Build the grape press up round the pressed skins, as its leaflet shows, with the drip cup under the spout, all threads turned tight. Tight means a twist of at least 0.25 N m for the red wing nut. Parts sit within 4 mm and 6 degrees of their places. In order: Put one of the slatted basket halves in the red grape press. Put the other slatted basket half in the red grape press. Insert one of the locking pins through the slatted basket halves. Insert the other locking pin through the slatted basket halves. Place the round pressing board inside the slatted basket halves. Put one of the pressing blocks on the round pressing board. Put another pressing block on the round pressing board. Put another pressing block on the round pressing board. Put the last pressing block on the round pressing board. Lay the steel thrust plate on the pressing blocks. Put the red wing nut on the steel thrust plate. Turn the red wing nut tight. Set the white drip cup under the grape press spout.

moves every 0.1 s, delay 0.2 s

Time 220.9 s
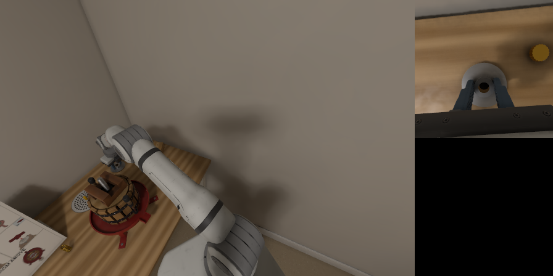C543 R363691395478597510541500591034e440589338

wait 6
R502490499
R504480498
R508466496
R511455494
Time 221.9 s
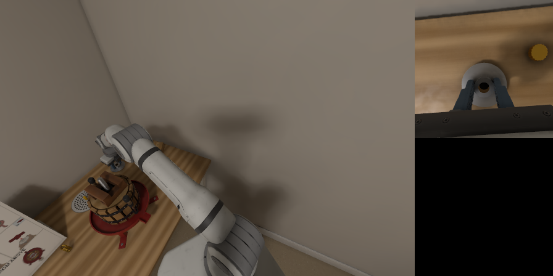C543 R364687394478597510541500591034e441585338

R513446490
R516442486
R518442480
R519444476
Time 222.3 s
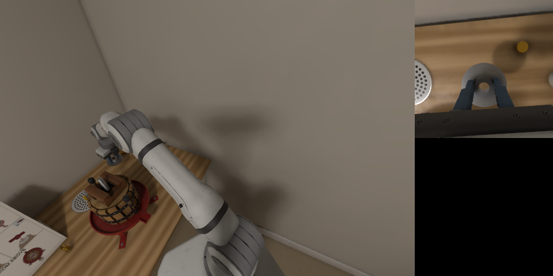C543 R369666390477597510541500591034e448567332

R519447471
R520450467
R521453462
R521456459
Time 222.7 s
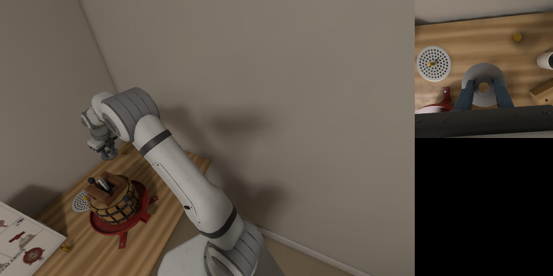C543 R378643378477597510541500591034e459548321

R522459457
R522461455
R522463453
R522464453
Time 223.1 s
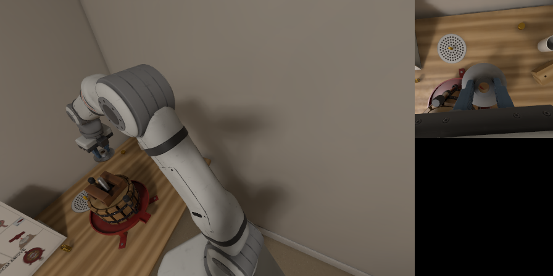C543 R386628363477597510541500591034e469536311

R522467453
R522470453
R520478459
R516488466
